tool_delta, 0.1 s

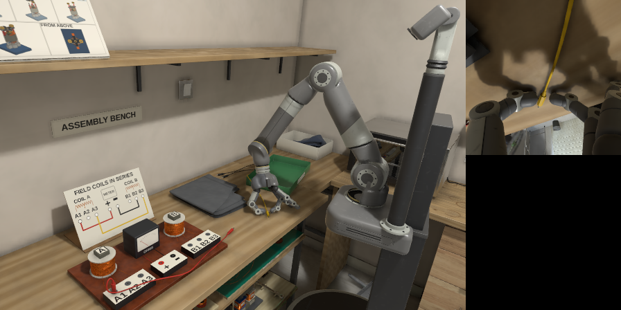R 186 738 1250, 17 94 -31, 96 -9 25, 19, tips 0 -22 156, 30 122 159, 0 20 160, -30 125 157. Base. Camera 743, 2 36 93, 100 -5 0

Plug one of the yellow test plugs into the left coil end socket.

R502501504499500500501t500499503i500504496m500500500r500500500 B500500500
